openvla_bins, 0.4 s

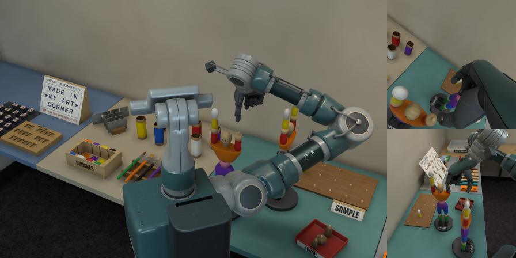R 151 -54 1470, -6 82 57, 43 -50 75, 40, tips 15 10 125, 15 86 126, 6 44 74, -10 40 67, -21 39 60. Base. Camera 1187, -1 -82 -57

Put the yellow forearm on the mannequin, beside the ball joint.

192 90 130 132 113 131 72 128 130 128 128 122 127 128 128 128 128 128 127 128 128 128 128 128 128
